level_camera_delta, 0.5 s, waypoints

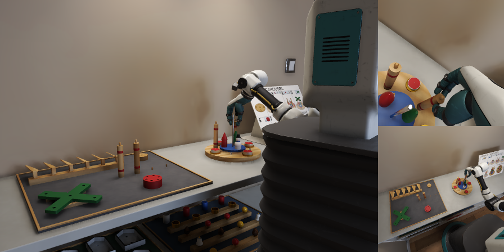R 207 259 1344, -1 100 -2, -56 1 83, 17, tips 14 31 124, 24 63 125, 7 64 125, -10 41 57, -22 42 51. Base. Camera 1205, 0 20 98, 100 0 0

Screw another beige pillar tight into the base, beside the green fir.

R500500500501373503494t501503500i500498500m499498500r500499509l501497508 B500500500
